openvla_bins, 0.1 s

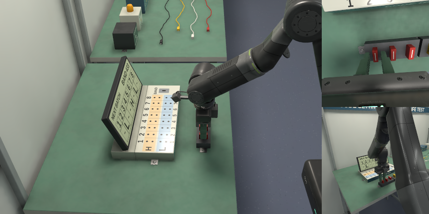R 143 85 1284, 7 77 64, 10 -64 76, 24. Base. Camera 947, -7 -77 -64

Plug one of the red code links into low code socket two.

128 130 130 129 128 128 0 128 128 128
